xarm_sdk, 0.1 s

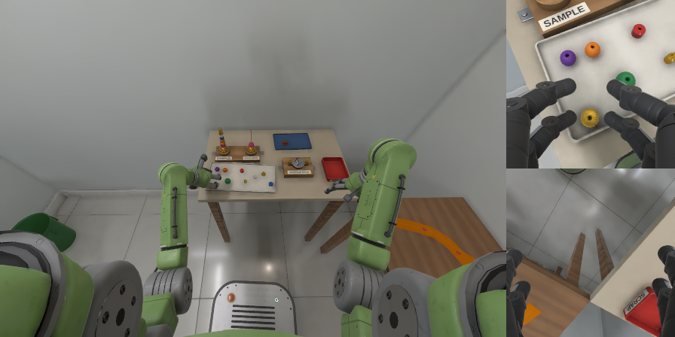R 409 -314 934, -1 0 -100, 78 63 0, 126, tips 18 -74 147, 18 74 147, -18 74 147, -18 -74 147. L 557 199 844, 53 -25 -81, -43 -90 -1, 29, tips 18 23 147, 18 -22 147, -18 -22 147, -18 22 146. Base. Camera 106 3 1530, 59 2 -80, 4 -100 0
right.set_servo_cartesian([409.0, -314.2, 933.8, -179.9, -0.4, 129.1])
right.set_gripper_position(850)
right.move_thumb(18.4, -73.8, 146.7)
right.move_index(18.4, 73.7, 146.7)
right.move_middle(-18.4, 73.7, 146.7)
right.move_ring(-18.4, -73.7, 146.7)
left.set_servo_cartesian([557.2, 198.9, 843.7, -179.6, -35.9, -26.0])
left.set_gripper_position(194)
left.move_thumb(18.4, 22.8, 146.6)
left.move_index(18.4, -22.1, 146.6)
left.move_middle(-18.4, -22.1, 146.7)
left.move_ring(-18.4, 22.4, 146.5)
base.move(0.0, 0.0, 0.0)

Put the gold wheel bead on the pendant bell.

right.set_servo_cartesian([409.1, -314.3, 933.7, -180.0, -0.4, 129.1])
left.set_servo_cartesian([557.9, 199.2, 822.1, -179.6, -35.9, -25.9])
left.set_gripper_position(197)
left.move_thumb(18.4, 23.0, 146.7)
left.move_index(18.4, -22.4, 146.7)
left.move_middle(-18.4, -22.5, 146.7)
left.move_ring(-18.4, 22.8, 146.6)
base.move(-0.1, -0.1, 0.0)
